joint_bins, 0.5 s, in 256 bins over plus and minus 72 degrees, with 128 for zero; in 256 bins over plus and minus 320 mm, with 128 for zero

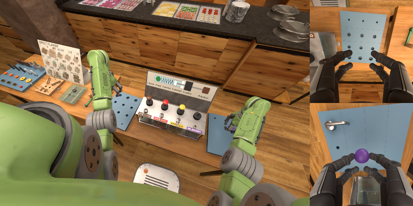R joints 20 -6 69 32 141 116 -56, 513 -356 116, 1 0 -100, -100 5 -1, 31, tips 18 -22 147, 18 25 147, -18 13 144, -18 -14 145. L joints 28 -3 75 40 122 145 1, 486 415 230, 0 0 -100, 4 100 0, 44, tips 18 30 146, 18 -30 147, -18 -30 147, -18 30 147. Torso joints 783. Base. Camera 101 20 836, 52 16 -84, 28 -96 0

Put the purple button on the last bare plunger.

104 126 137 142 106 163 215 33 128 127 128 128 129 128 128 129 128 128 127 128 128 128 128 128 128 128 128 89 128 128 128 128 128 128 128 128 128 128 128 128 128 128 128 128
